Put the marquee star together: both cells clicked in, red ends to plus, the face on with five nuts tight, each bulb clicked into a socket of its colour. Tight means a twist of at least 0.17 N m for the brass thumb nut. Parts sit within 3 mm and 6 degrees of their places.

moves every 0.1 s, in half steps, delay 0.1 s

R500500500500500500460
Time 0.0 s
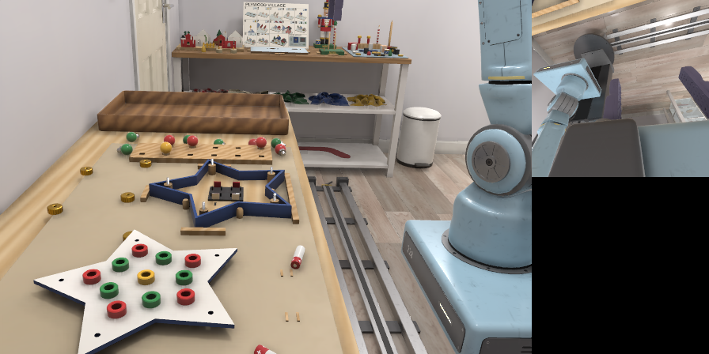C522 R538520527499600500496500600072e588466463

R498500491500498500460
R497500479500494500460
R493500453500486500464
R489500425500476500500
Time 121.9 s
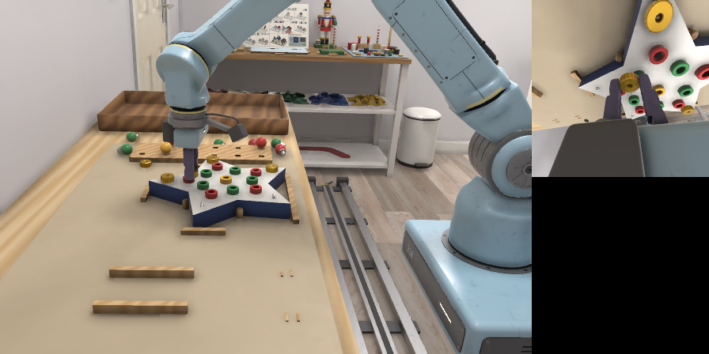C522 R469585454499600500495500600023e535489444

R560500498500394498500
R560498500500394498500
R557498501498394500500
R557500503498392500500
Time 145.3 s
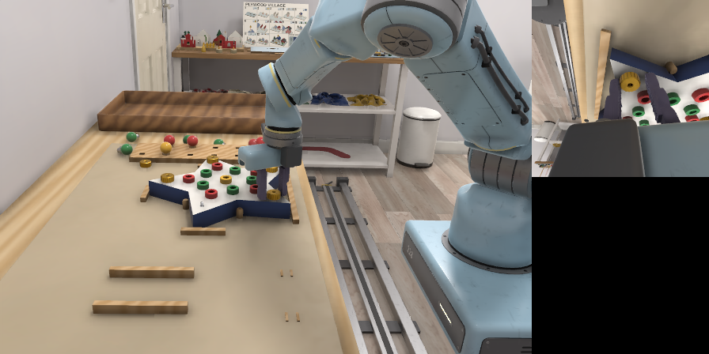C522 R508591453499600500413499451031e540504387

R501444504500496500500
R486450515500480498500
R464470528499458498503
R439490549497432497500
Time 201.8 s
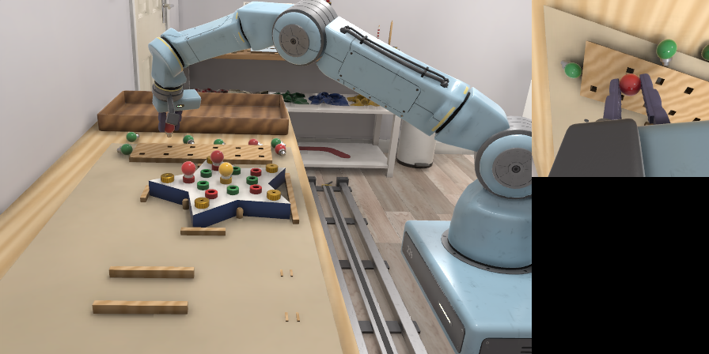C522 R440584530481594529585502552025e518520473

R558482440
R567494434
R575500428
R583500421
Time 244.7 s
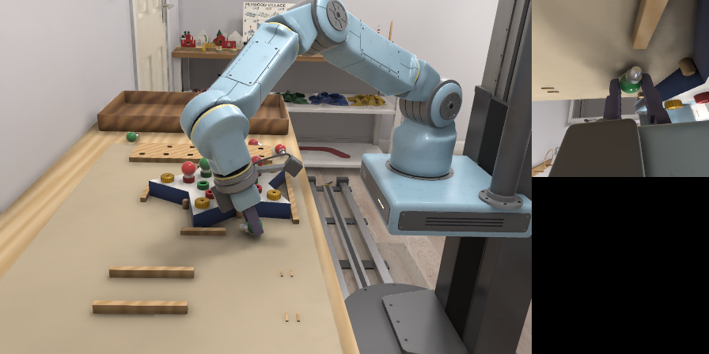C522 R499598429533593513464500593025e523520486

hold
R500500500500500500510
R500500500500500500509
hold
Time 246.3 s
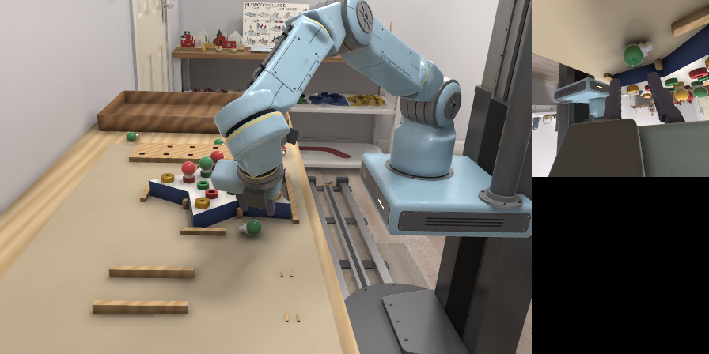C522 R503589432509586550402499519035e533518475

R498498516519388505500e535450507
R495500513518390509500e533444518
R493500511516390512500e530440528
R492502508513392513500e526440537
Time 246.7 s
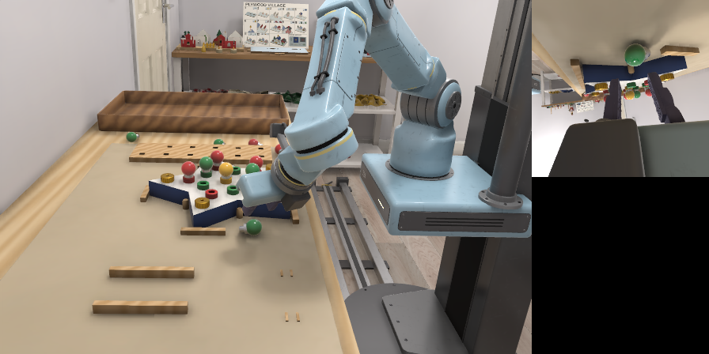C522 R502589436460577549421498439035e540508476

R490504506511400515500e517448541
R491506502507412514500
R494504501502436511500
R496502499501464506500
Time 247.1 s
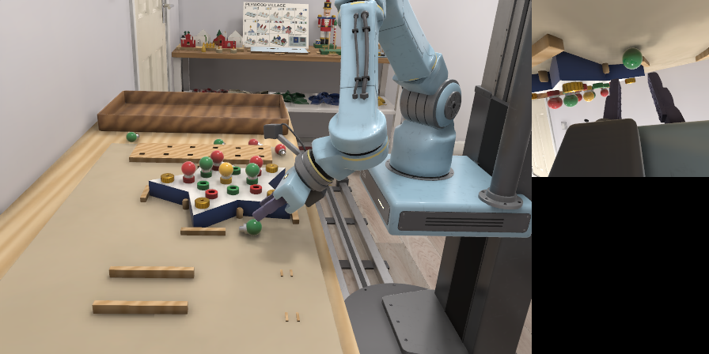C522 R500590437428568513480499402035e544497484

R498502500500484502500
hold
hold
hold
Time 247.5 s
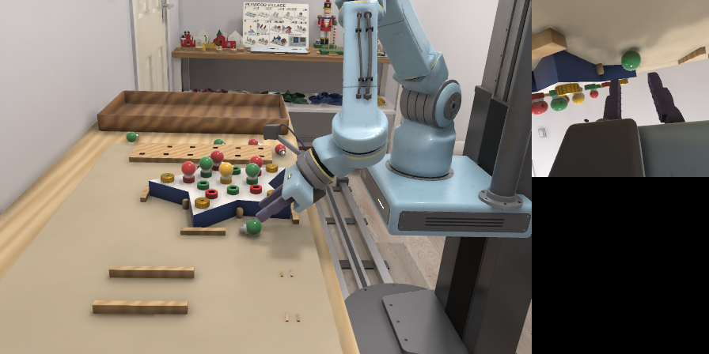C522 R500590436426567505492498400035e545494487

R496506499500496500500
R492514500500490502500
R487522501500490502500
R485526503500492500500
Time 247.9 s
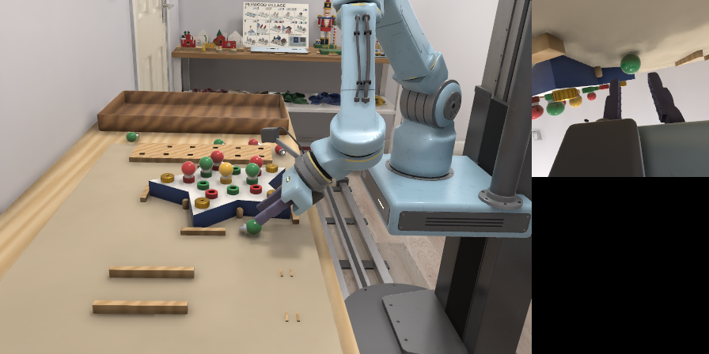C522 R499592436425566501496498400035e544495487

R485528501
R487524501
R493516494
R496508491500500500465
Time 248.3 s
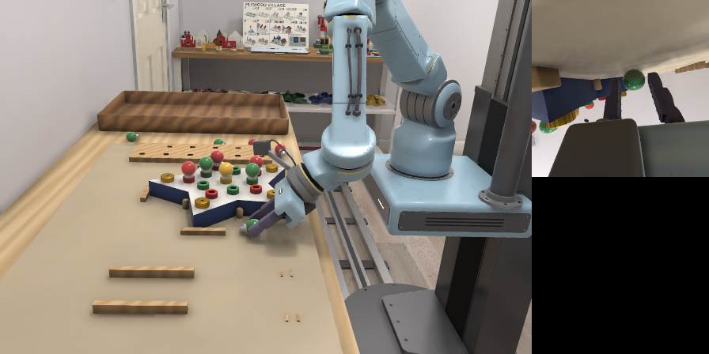C522 R496598436425567500499498400035e541499485

hold
hold
hold
hold
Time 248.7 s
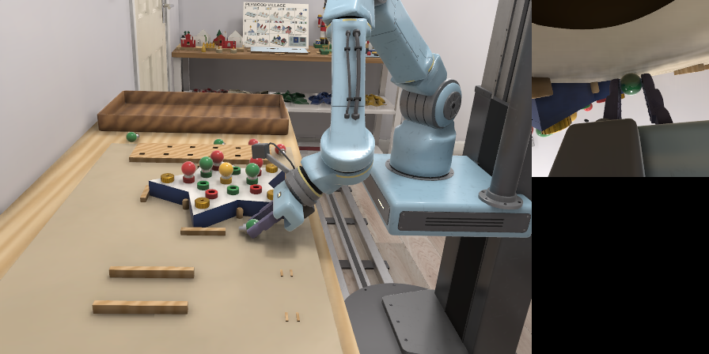C522 R496598435425566499499498400026e540500484

hold
hold
hold
R500484500
R500466502500500498500
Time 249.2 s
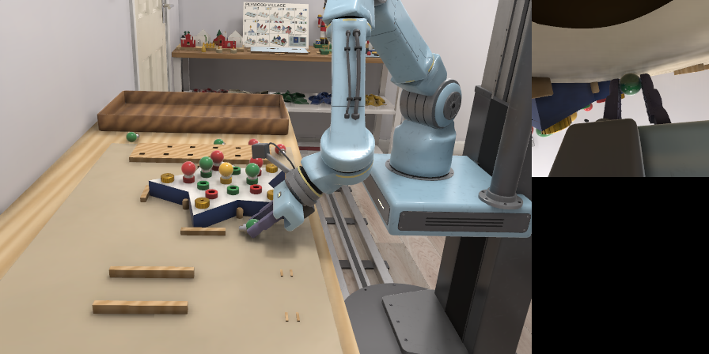C522 R496598435425566499499498400025e540500484

R498442510499504485500
R493430519499506469500e500454570
R491446529499510454500e481468580
R488474532499510446500e464490574
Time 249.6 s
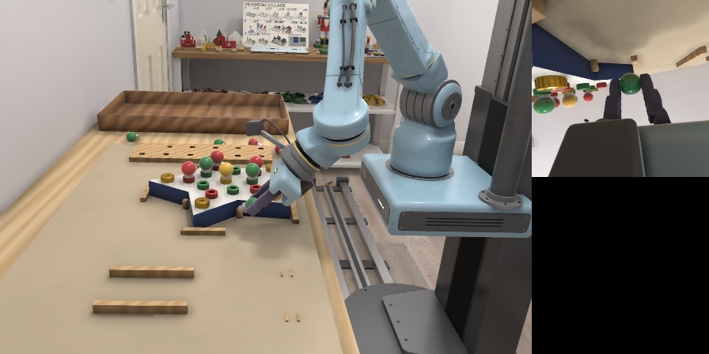C522 R495587437433574501496498400025e542492493

R488484534498510442500e452506571
R486490540494514433500e437526575
R484498548492516422500e419548581
R484502550488516415500
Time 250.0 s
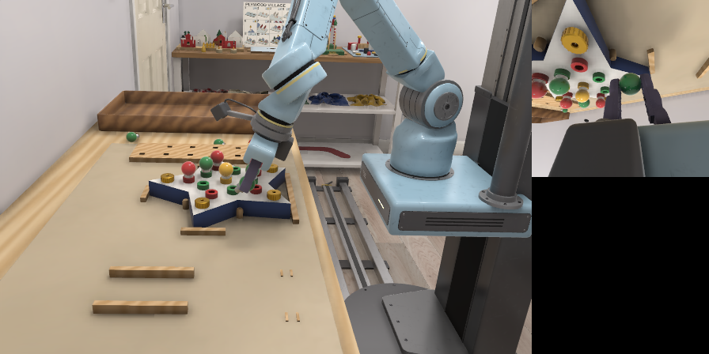C522 R493582445471596503487499401025e532493509

R483502552485516410500
R484500550483516416500
R490500535486512439500
R495500521490506463500
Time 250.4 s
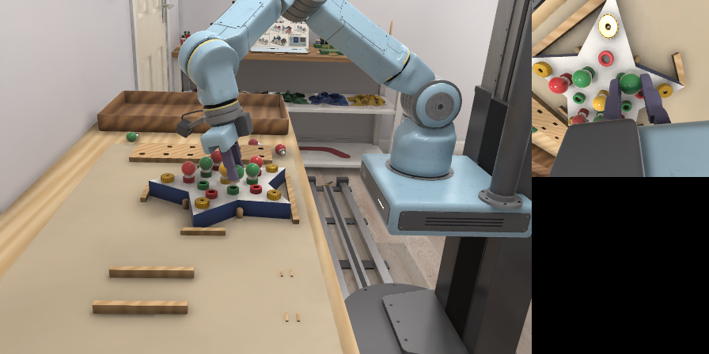C522 R489582456533594492476501403025e514508524

R498502510496502483500
hold
hold
hold
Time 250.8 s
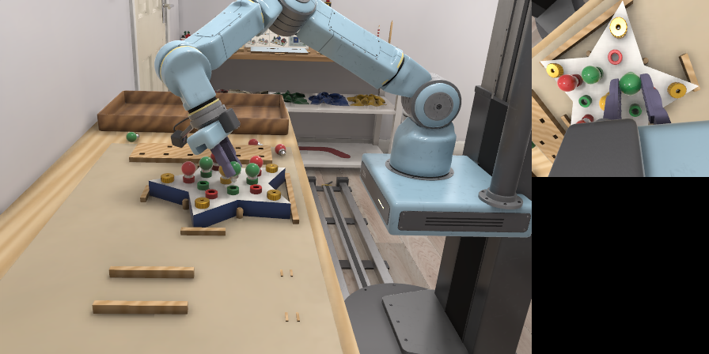C522 R488582459548586487473501404025e510514527

R500504500
R500506500500502502500
R500510500
R500512500498502501500
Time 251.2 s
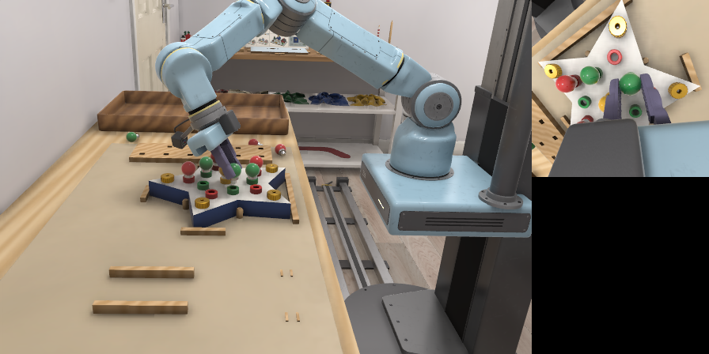C522 R488583459548587487472500404025e510515528

R500514500
R498514500
R500516498
R500518500
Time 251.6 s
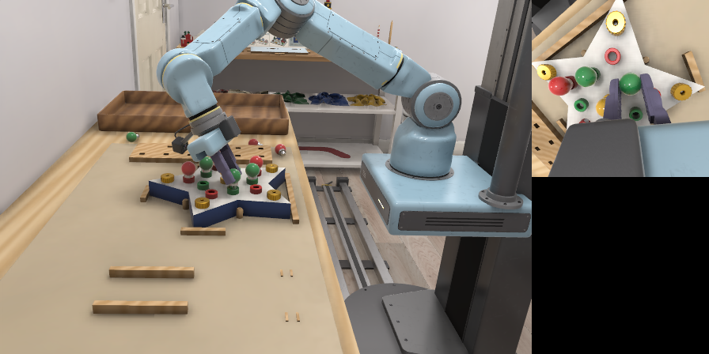C522 R488586459547587485472499404025e510516528

R500518500
R500520500
R500522500
R500524500
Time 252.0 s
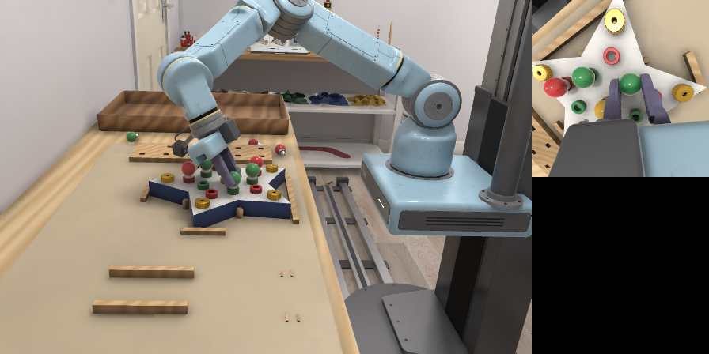C522 R488587459547587484472498404025e509517529

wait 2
R500526500
R500528500
R500528500
R500530500
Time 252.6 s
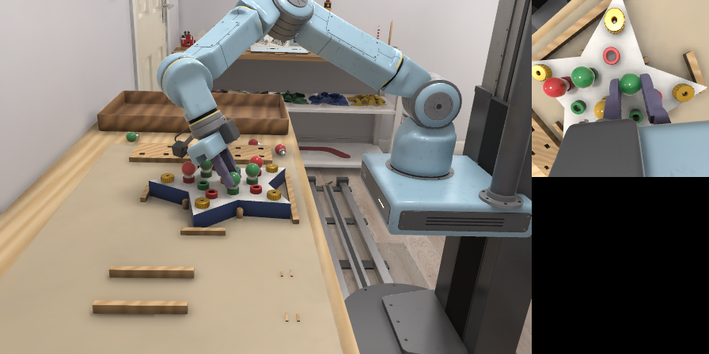C522 R488587459547587484472498404025e509517529

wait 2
R500516500
R500504500504500501510
R500500500504500501508
hold
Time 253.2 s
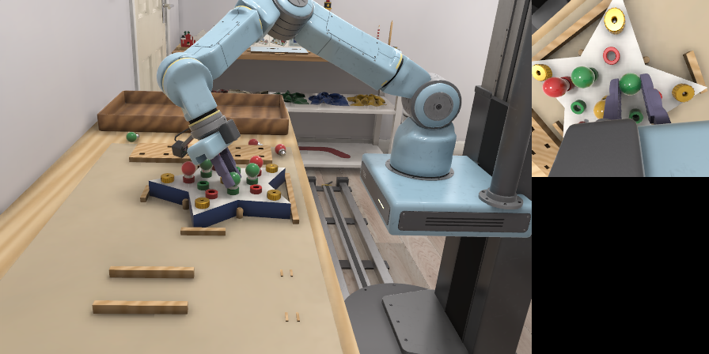C522 R488587459547587484472498404026e509517529

hold
hold
R500492500
R501480504
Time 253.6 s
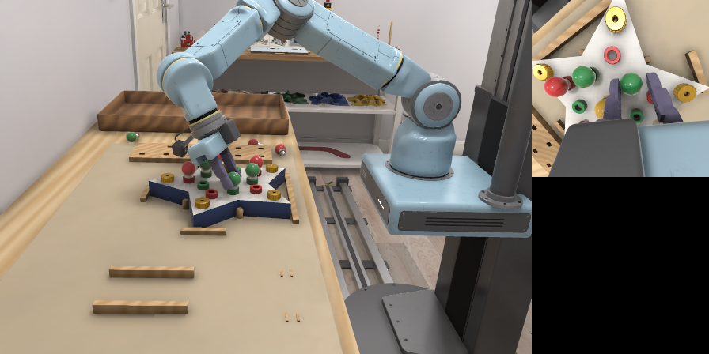C522 R488587459547587486472500404033e509516528

R501458504
R499442504500502500500
R490450514500508502500
R478468532501516502500
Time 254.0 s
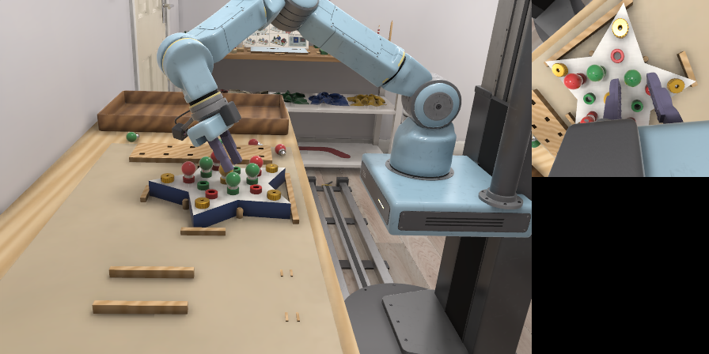C522 R488578460547587485470499404033e512512529

R462486557503526503500
R447496576503536505500e507488563
R440500588502544507500e508490570
R437502592503546505500
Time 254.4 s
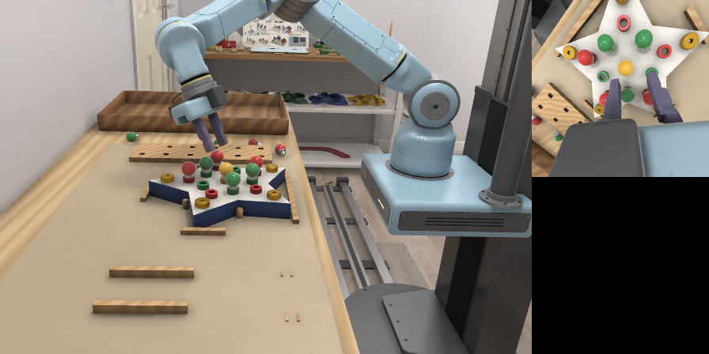C522 R479575474539589477450499414033e514508538

R437500592505546505500
R434500593507546506500
R432500593507548506500
R430502592505548505500
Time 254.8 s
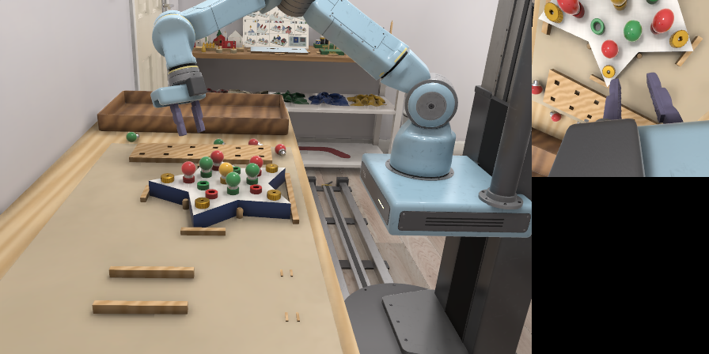C522 R464575494526591468423500436033e517506551

R433500591505546503500
R432500593507546504500
R430502592508548502500
R430502592508548502500
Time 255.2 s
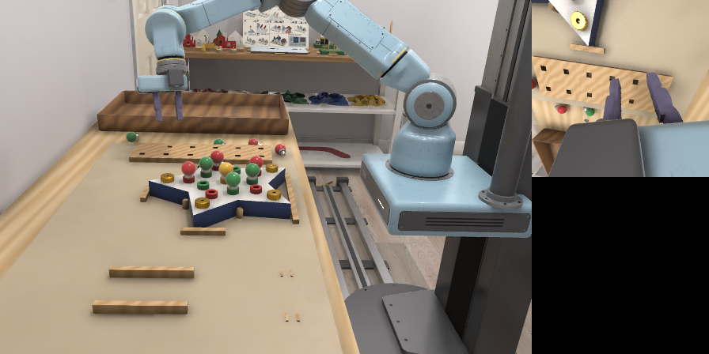C522 R449574514511593466405500468033e517507558

R431502590508546502500
R431500588508546502500
R428500592508548500500
R429504590508546500500
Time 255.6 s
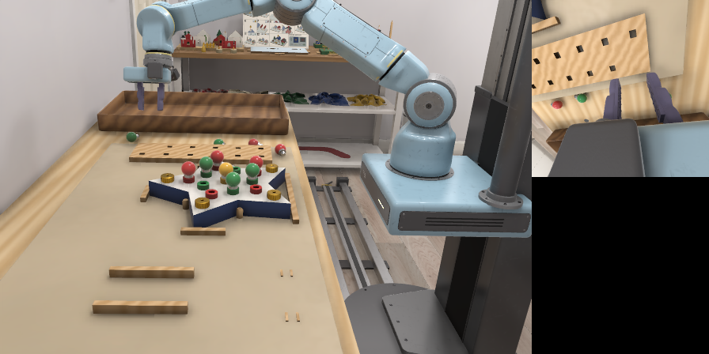C522 R434575534499595469400500504033e515512561

R435518581506540499500
R440534576507538498500
R450556564507532498500
R460576546504524499500
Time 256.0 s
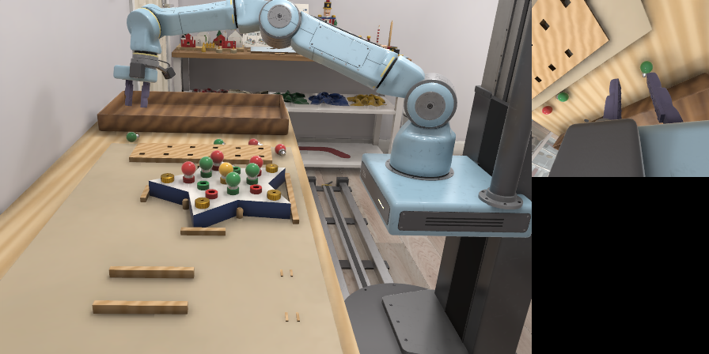C522 R420579552492597476406500534033e507526560

R475572529502516500500
R489550512
R498524501
hold
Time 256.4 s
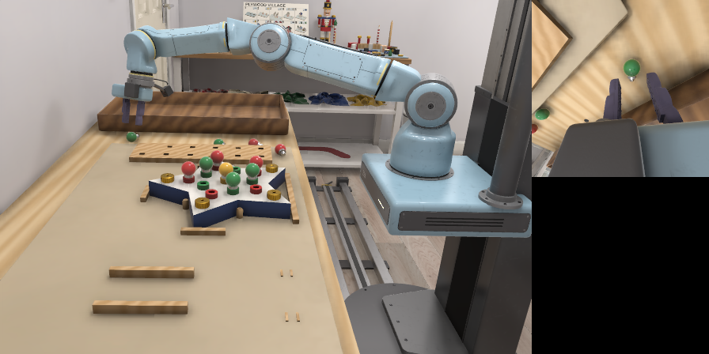C522 R416592557489597478410500543033e502540560

hold
hold
R500506498500510500500
R499516496500520500500
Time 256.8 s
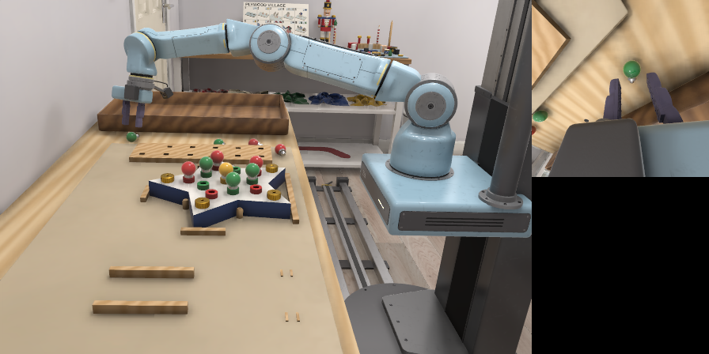C522 R416593557489597478410500544033e502541560

R497522495500522500500
R497530495500518500500
R497530497500510500500
R496528499
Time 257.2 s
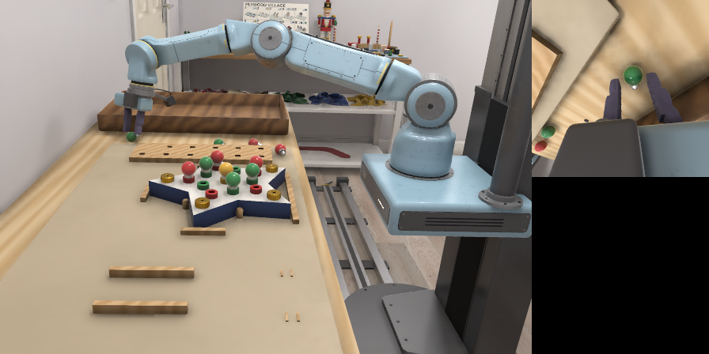C522 R415599556486597479417500556033e503539561

R496520499
R496510501500500500467
hold
hold
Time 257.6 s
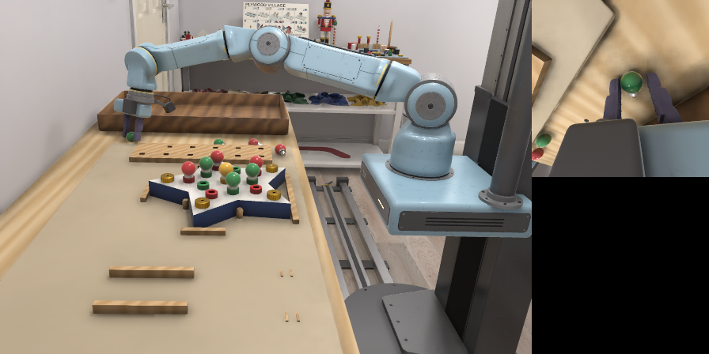C522 R414602556486597479418500557031e502542561

hold
hold
hold
hold
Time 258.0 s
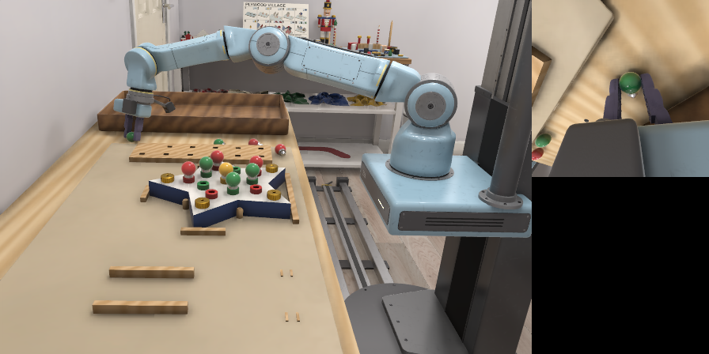C522 R414602556486597479418500557026e502542560

hold
R500486500
R503472495
R513460479500498500500
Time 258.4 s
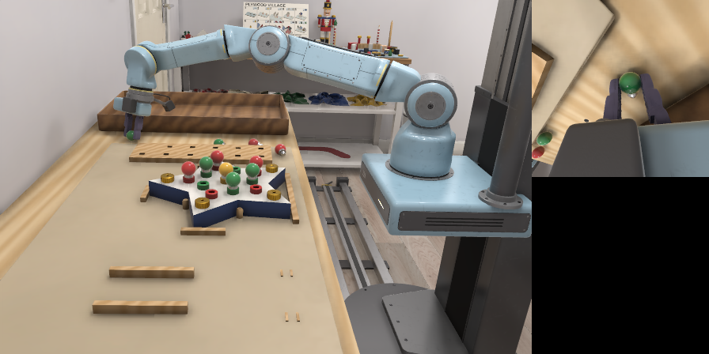C522 R414600556486597479418500557025e502542560

R524458461500494500500
R540470438500492500500e528424505
R552490420500490500500
R559498407500488500500
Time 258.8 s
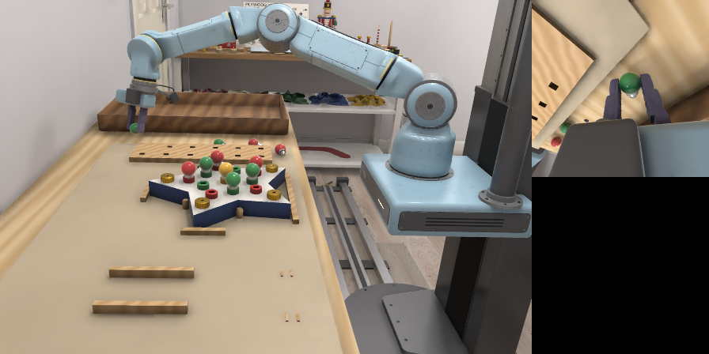C522 R421593546487597479415500553025e506529560

R563498402500488500500
R564500398500486500500
R563500400500486498500
R563500400500488498500
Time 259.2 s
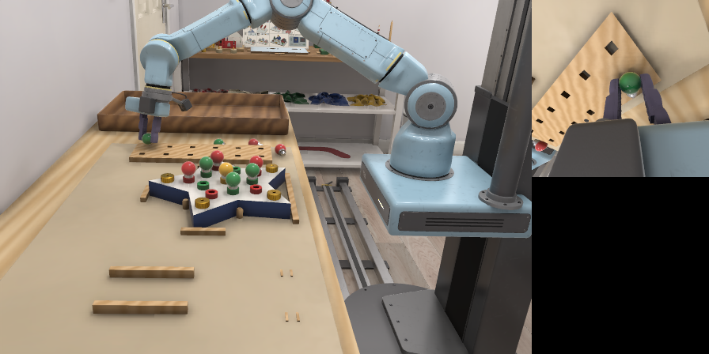C522 R434593524489597478410500544025e512515557

R563500402500488500500
R559502407500488500500
R552504420500490500500
R536510443498492500500
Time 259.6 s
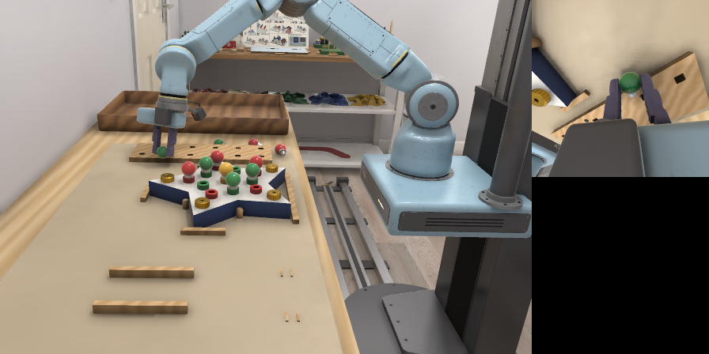C522 R448594504491597478407500536025e516506548

R521518466
R510518484
R503510495
R500506500
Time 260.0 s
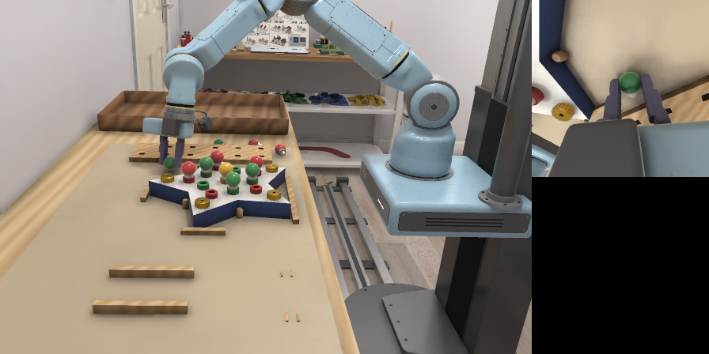C522 R452597497492597477406500534025e516505544

R500510500
R500508500
R500506500
hold
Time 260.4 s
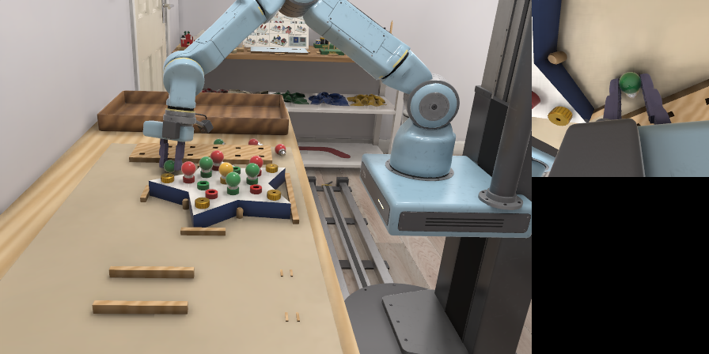C522 R452598497492597477406500534025e516506544

hold
hold
R500500500500498500510
R500500500500498500509
hold
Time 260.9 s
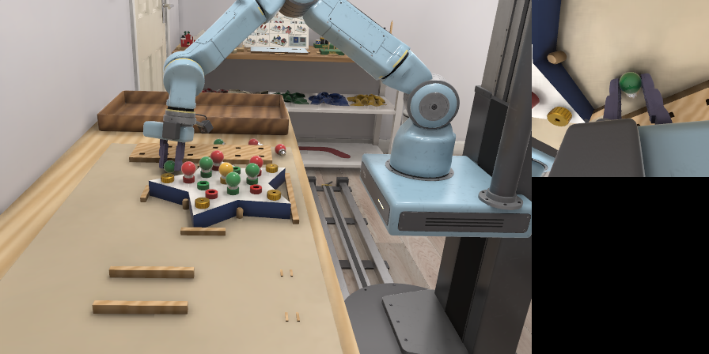C522 R452599497492597477406500533030e515506544

hold
R500498500
R504490499
R507478498502500499500
R504462499507500498500
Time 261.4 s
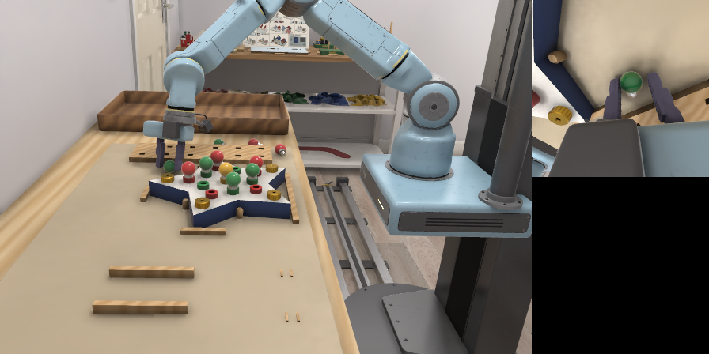C522 R452598497492597477406500533034e516506544

R500462498520498495500
R500476498540494487500
R501494496558492483500
R501500496569492480500
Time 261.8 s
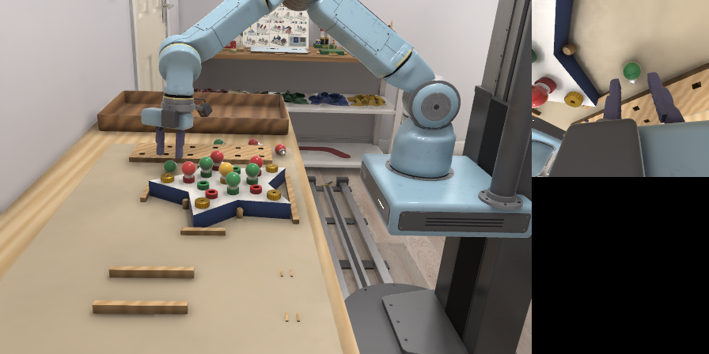C522 R453591497497600492405500531034e518503535

R501498496577490480500
R499500496581488480500
R499500494581490480500
R501498494565492487500
